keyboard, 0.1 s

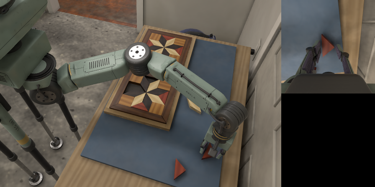R 262 834 371, 0 100 1, 85 0 -52, 46. Base. Camera 878, 0 79 61, 100 0 0

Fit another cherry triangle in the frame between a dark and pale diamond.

> x12
